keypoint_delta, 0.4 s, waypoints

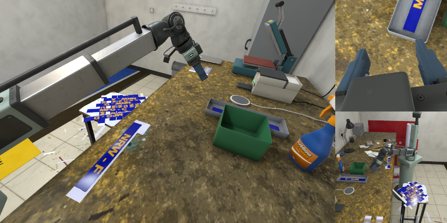R 164 227 617, 64 76 5, 8 0 -100, 70. Camera 1385, 6 58 81, 100 -10 0

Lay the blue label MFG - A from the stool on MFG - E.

done
